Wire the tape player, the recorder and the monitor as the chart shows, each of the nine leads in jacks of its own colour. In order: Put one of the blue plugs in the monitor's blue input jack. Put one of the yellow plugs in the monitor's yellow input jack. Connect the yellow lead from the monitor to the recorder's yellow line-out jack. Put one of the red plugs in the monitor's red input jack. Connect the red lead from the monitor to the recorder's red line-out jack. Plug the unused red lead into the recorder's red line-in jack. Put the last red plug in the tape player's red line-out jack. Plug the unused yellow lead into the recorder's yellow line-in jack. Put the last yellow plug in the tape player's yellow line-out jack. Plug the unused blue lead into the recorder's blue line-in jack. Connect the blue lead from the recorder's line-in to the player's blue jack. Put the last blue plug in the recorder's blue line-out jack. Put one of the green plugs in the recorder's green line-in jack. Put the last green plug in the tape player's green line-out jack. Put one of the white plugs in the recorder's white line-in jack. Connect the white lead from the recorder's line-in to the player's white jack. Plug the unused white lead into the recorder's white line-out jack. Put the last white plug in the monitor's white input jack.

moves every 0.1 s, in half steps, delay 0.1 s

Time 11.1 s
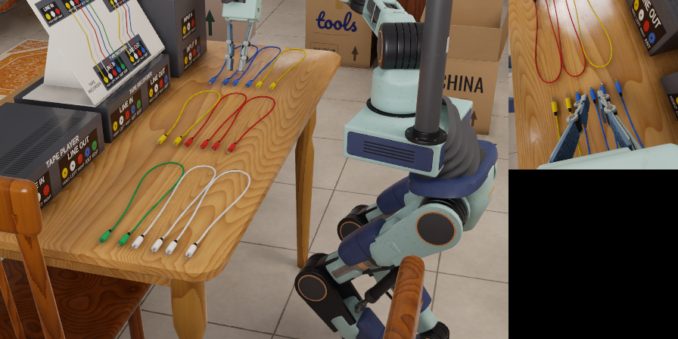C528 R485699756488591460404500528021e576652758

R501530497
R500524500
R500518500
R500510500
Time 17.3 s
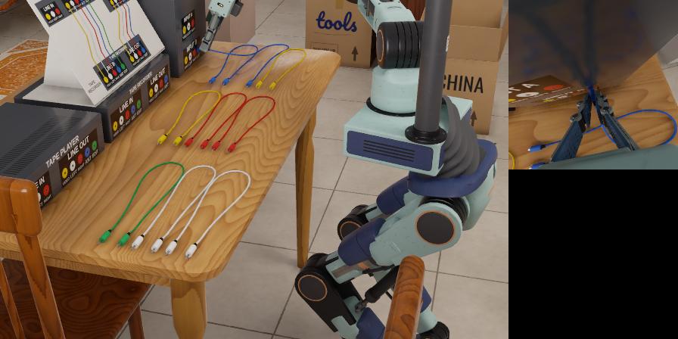C528 R462698803459590512527500596011e569641756

hold
R503498498499500498510
hold
hold
hold
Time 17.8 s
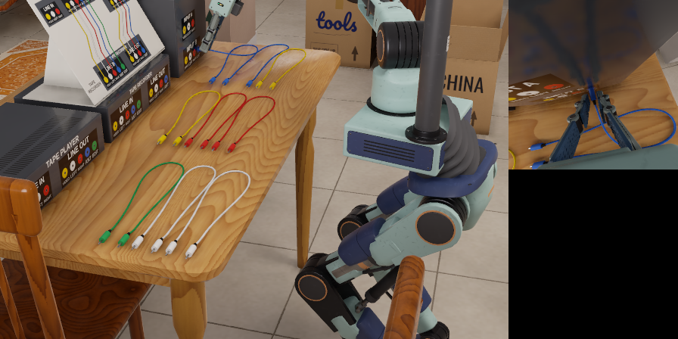C528 R462698802460591512527500596021e569641756

R509492495e514506501
R527476487
R548464471500490500500
R562462447500466500500
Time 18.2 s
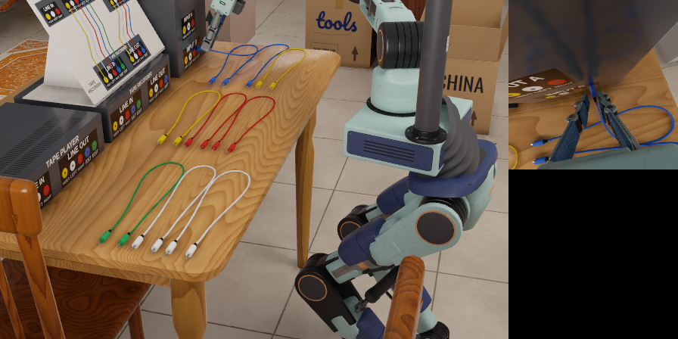C528 R466695800460591511527500596021e576640757

R567476431498446501500e577508503
R563488428498432501500e559524504
R553496431499428498500e539526501
R545500434499428498500e517522502
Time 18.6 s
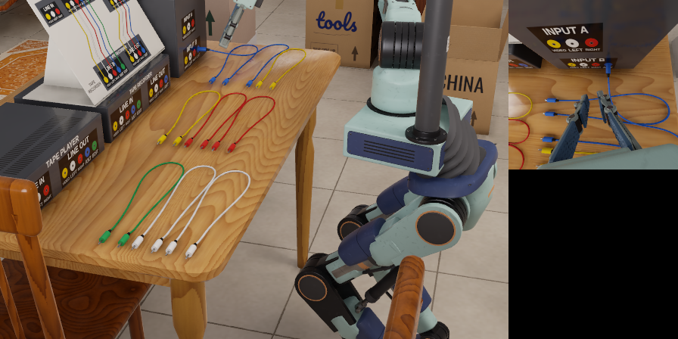C528 R480690786458590495487499599021e590642757

R543502433497426499500e504520503
R541502434497426499500e499520503
R541502434499426498500e490516503
R542504431499426498500e488512502
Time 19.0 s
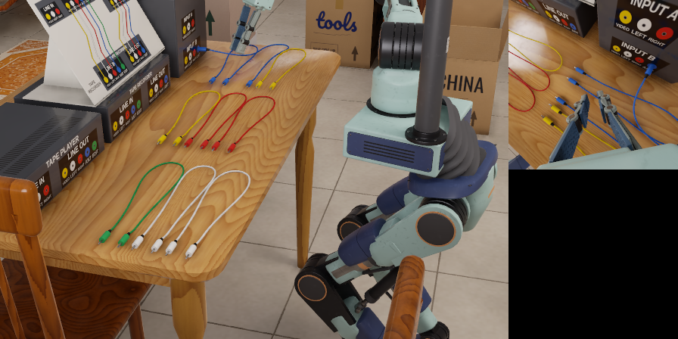C528 R489690772466591475438499579021e591646758

R542510428499428498500e492516502
R544514427497434499500e497518502
R541522434497446499500e503516501
R534526449499464498500e509520500
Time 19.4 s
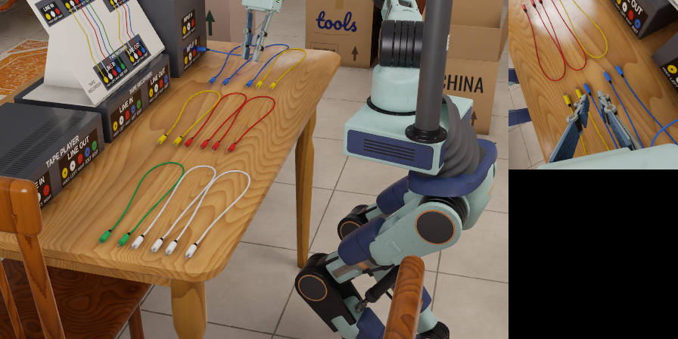C528 R498693757483591462408499539021e592650758

R519520469499482498500
R508514486
R503508496
R502504499
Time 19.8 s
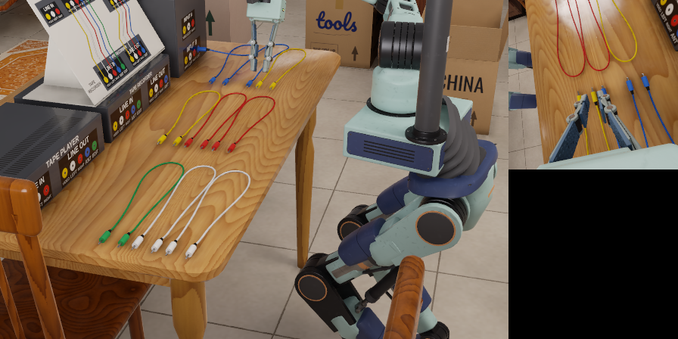C528 R502696752488591460404500528021e593652758

R500502500
hold
hold
R503518501
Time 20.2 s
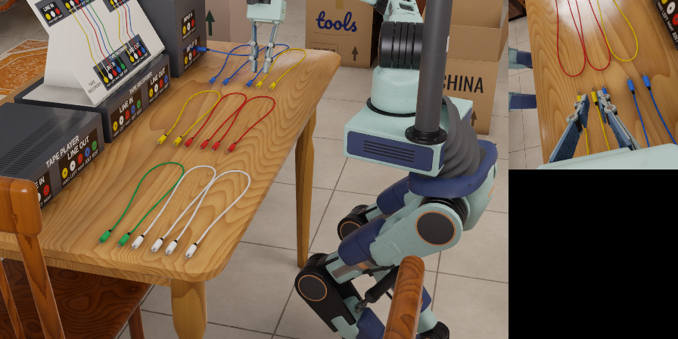C528 R502697751488591460404500528021e593652758

R503534501
R501538502
R500530500
R500524500
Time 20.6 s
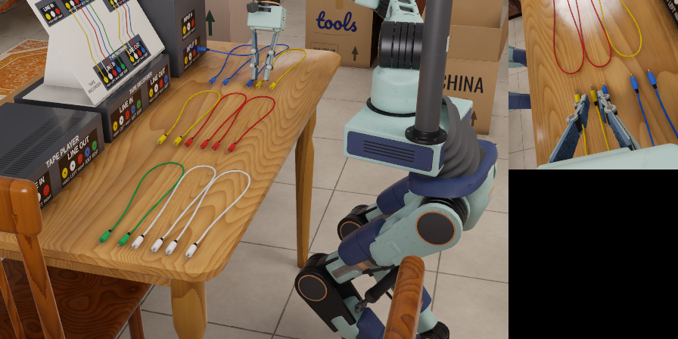C528 R502704752488591459404500528021e594655758

R500518500e500512500
R500510500e500510500
Re500506500
R500508500499500498490
